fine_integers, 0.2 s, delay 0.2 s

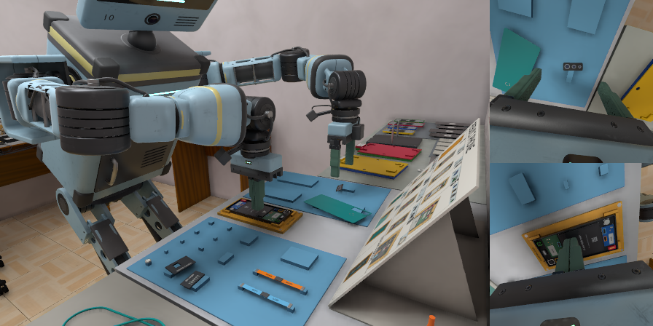R 486 -11 786, 0 1 -100, -100 9 0, 0. L 598 231 822, 0 0 -100, 0 100 0, 100. Base. Camera 855 -558 1098, -56 77 -31, 82 58 -5
48587,-1091,78640,-21112,23204,61,0,59788,23062,82212,-29,-31390,26,9951,0,0,0

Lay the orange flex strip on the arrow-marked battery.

53420,-6672,79145,-15287,27387,58,1600,59791,23035,82128,-32,-31398,19,9951,0,-6,0
